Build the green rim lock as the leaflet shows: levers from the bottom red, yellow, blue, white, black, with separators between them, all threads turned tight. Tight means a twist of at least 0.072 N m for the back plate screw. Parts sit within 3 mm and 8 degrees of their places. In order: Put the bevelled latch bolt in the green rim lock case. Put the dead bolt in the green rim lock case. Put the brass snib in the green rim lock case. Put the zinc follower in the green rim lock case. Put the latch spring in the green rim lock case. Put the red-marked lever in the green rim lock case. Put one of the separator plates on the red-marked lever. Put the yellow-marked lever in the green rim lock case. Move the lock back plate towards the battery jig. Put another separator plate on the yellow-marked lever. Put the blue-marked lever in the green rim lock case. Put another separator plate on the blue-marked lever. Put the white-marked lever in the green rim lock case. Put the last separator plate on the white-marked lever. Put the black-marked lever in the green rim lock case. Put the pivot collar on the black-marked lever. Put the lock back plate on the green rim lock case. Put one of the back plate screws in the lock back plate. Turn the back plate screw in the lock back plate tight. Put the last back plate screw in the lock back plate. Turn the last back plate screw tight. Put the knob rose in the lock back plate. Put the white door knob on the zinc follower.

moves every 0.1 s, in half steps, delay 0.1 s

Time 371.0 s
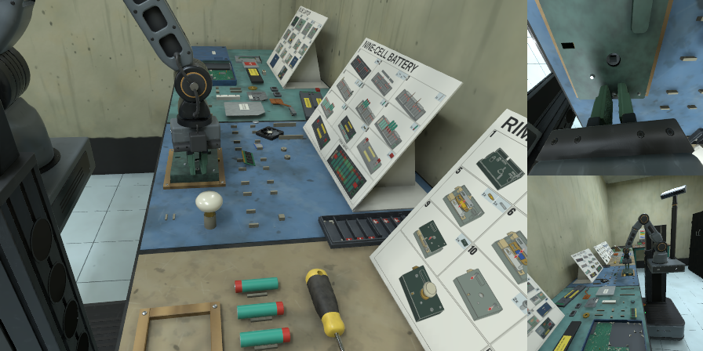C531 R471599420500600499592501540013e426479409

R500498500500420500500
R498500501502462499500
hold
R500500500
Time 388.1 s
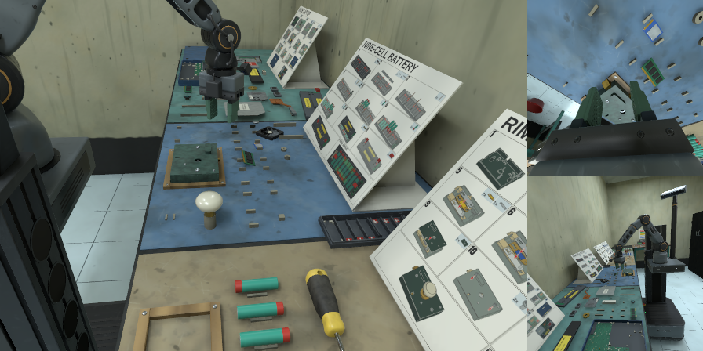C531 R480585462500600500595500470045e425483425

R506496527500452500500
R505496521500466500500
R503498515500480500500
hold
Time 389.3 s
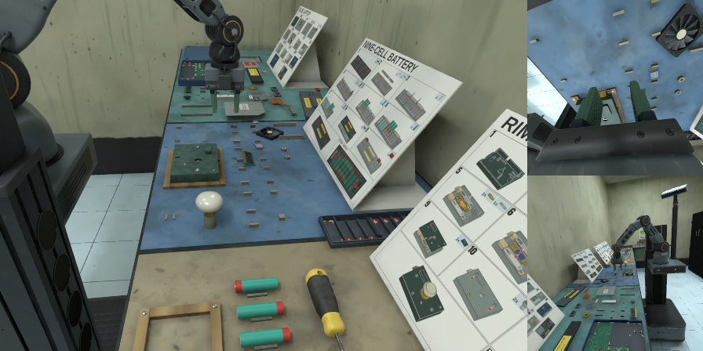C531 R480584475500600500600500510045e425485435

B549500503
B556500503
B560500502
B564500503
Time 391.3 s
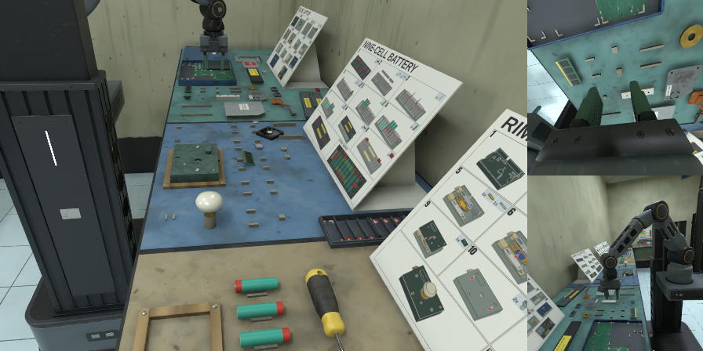C531 R460584580500600499599500513045e406485538

R502500496 B487501446
B486501442
R500500500500502500500 B487501446
B490501456
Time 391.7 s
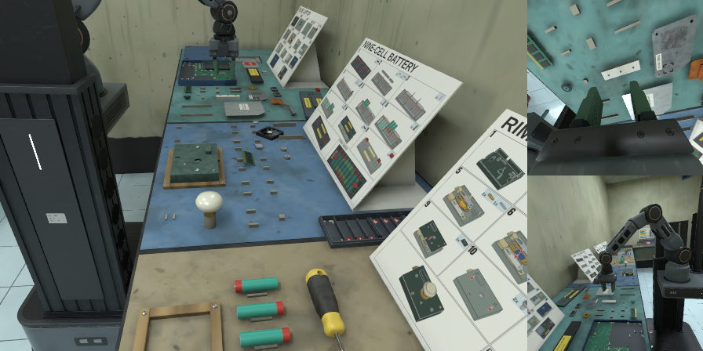C531 R472584560500600500600500498045e413485527

B494501474
R499500503
R498500504
R499500503500498500500
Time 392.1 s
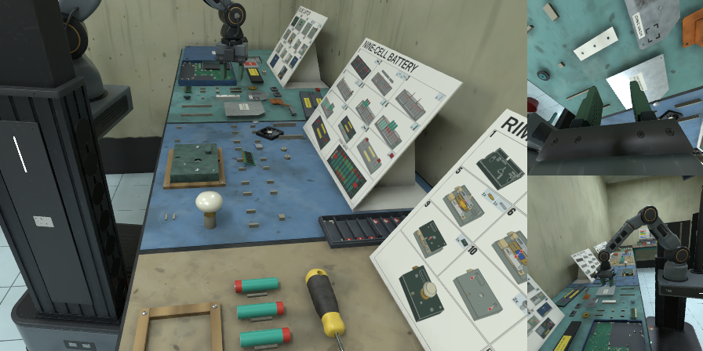C531 R478584548500600500599500488045e416485520

hold
hold
hold
R505502514 B500500500
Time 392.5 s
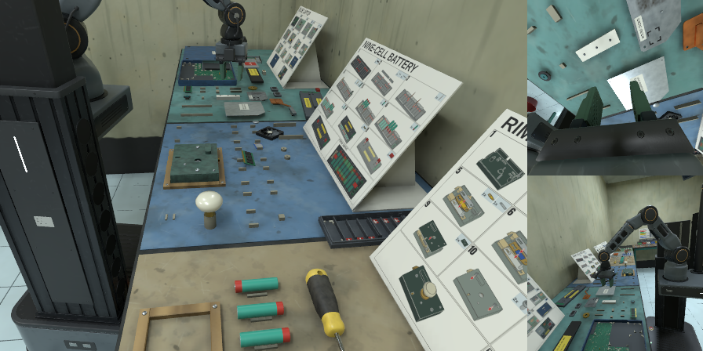C531 R478584548500600500599500489045e416485520

R511506531
R522512553
R531516573
R537520591
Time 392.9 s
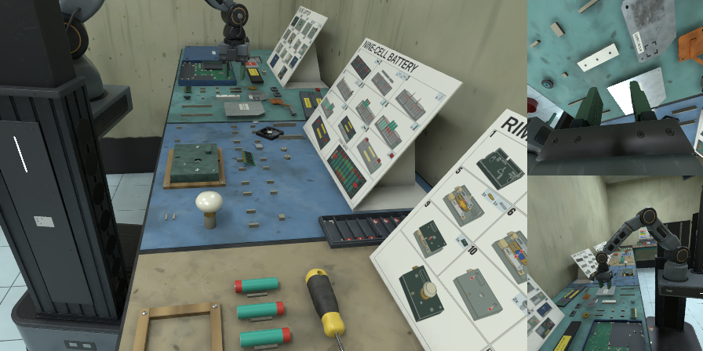C531 R481585555500600500599500489045e419488524

R541522603
R540524606
R542524604
R539522592
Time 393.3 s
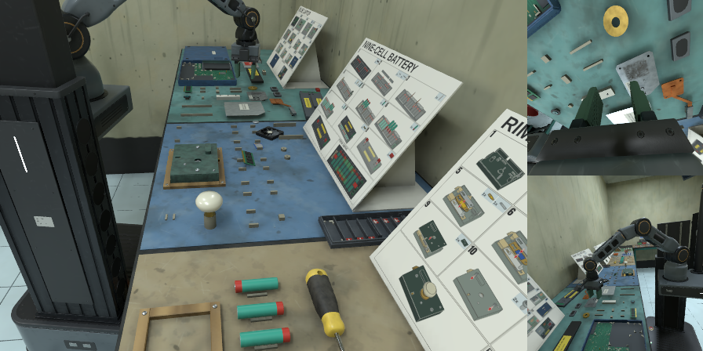C531 R489590577500600499599500489045e426503536

R532522575
R520518551
R512514528
R506506513
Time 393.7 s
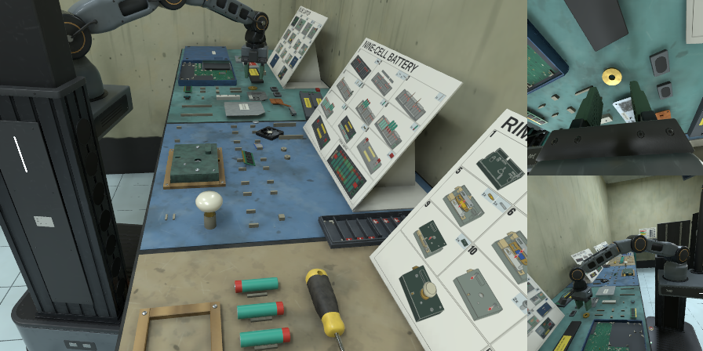C531 R496595594500600499599500489045e431522545

hold
hold
hold
hold
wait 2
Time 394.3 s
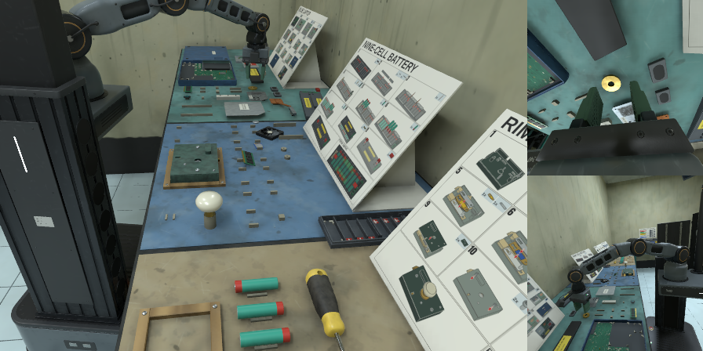C531 R497595595500600500599500489045e432525546

R493514497
R489526495
R489530495
R492528496
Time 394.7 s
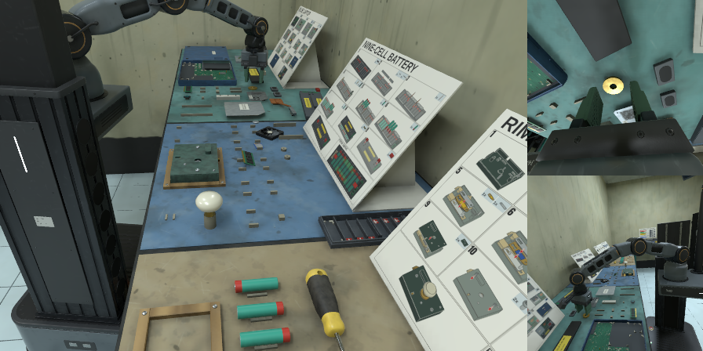C531 R495599595500600500599500489045e431524546

R493526497
R497524499
R500522500
R502518499
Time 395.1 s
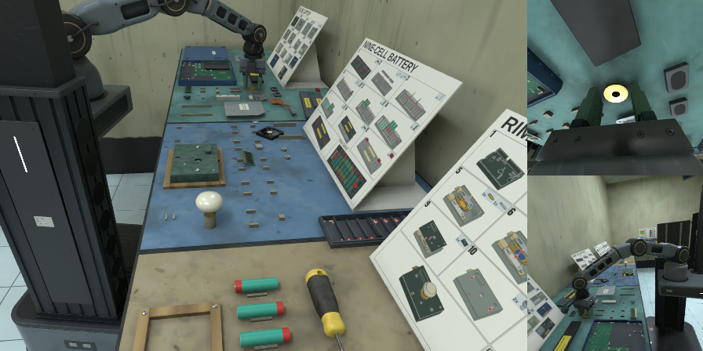C531 R494605594500600500599500489045e432525546

R500510500
hold
R500508500500500500500
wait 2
R500500500
R500494500500500500460
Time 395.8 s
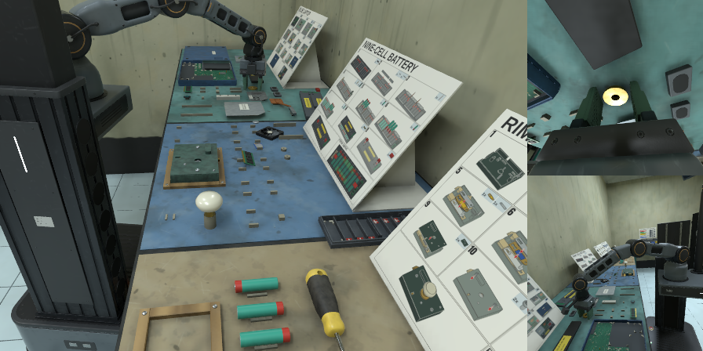C531 R494606594500600500599500489045e432526546

R500494500500500500460
R500496500500500500460
hold
hold
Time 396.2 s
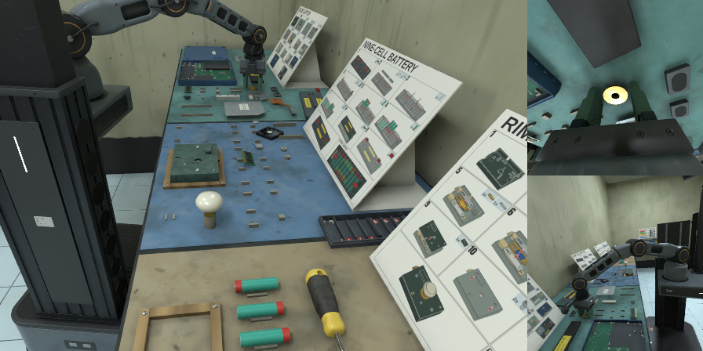C531 R494605594500600500599500489041e432526546

R500500500500500500463
hold
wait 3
R500484500
R499468496
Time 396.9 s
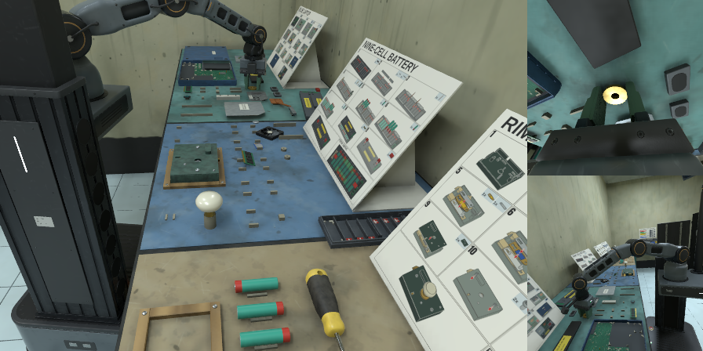C531 R494605594500600500599500489034e432526546

R498456482
R494452463500502500500
R488462429500506500500
R484478398500508500500
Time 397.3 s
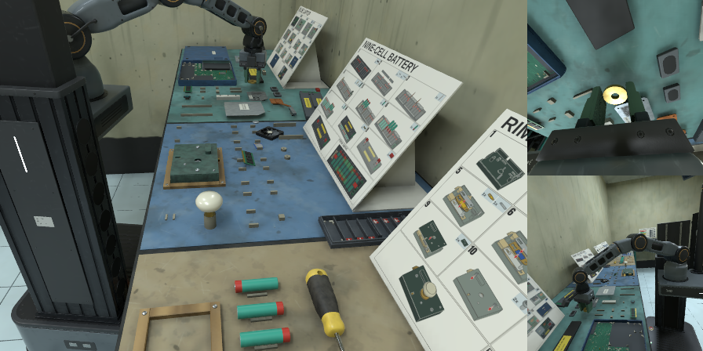C531 R494597590500600500599500489034e430517543

R482490384500508500500
R479496384498510501500
R479500384498512501500
R481500383498512501500
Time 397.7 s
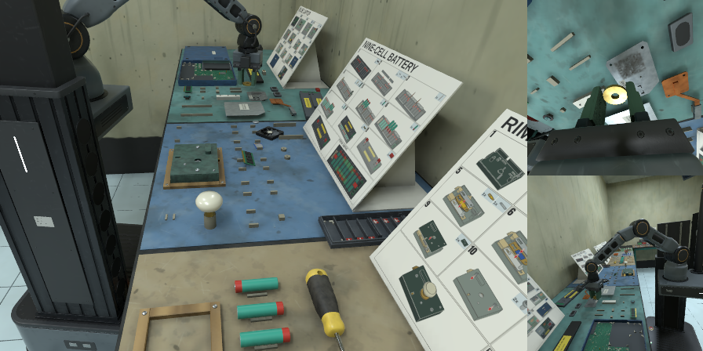C531 R490594566501600500598500482034e427500531

R482500381500512500500
R482500381500512500500
R481500383498512501500
R481498383498512501500
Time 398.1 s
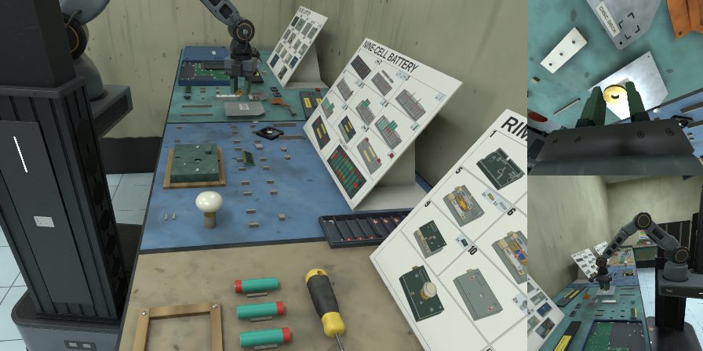C531 R486594539501600501596500473034e424491518

R481498383500514500500
R481500383500514500500
R481500383498512501500
R482500381497512499500
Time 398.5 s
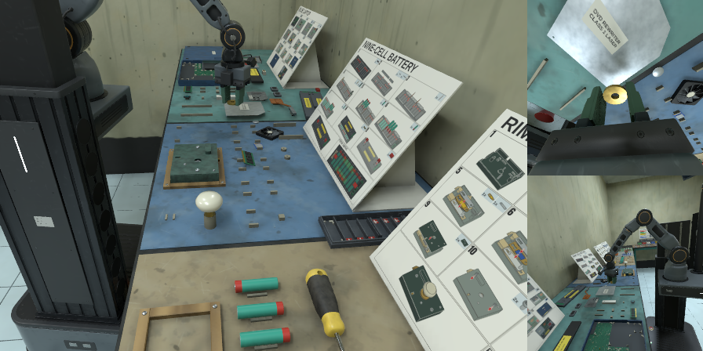C531 R481594513500600501593500463034e421485506

R482500381497514499500
R482500384498514501500
R483500383500512500500
R481500380500512500500
